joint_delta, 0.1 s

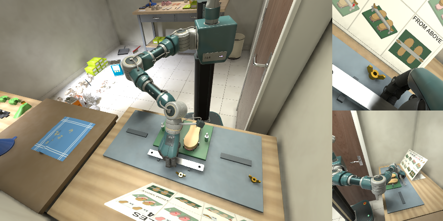R joints 87 49 -99 90 52 -65 74, 651 -239 29, 0 0 -100, 94 -35 0, 24, tips 15 27 125, 24 66 126, 6 66 125, -10 40 66, -21 39 59. Torso joints 600. Base. Camera 976 -195 647, -71 -10 -70, -2 99 -12

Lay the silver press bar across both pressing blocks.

R501500500500501500499484t501517494i498491497m500493497r500500498l501500498 B500500500
